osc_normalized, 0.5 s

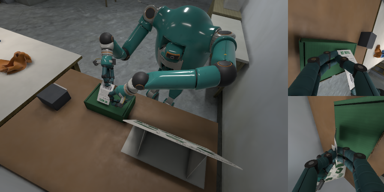R 572 -112 171, 53 54 -65, -65 -23 -72, 0, tips 0 -5 144, 12 6 146, -12 5 145. L 615 -23 137, 25 -50 -83, 35 -76 56, 0, tips 0 6 144, 12 -3 146, -12 -3 146. Base. Camera 851 311 702, -52 -34 -78, -64 76 9

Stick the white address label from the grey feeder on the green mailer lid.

[-0.004, -0.010, -0.155, -0.053, -0.013, 0.075, 1.00, 0.000, 0.000, 0.000, 0.000, 0.000, 0.000, 0.000, 0.000, 0.000, 0.051, -0.225, -0.051, 0.000, 0.000, 0.000, 1.00, 0.000, 0.000, 0.000, 0.000, 0.000, 0.000, 0.000, 0.000, 0.000, 0.000, 0.000, 0.000]
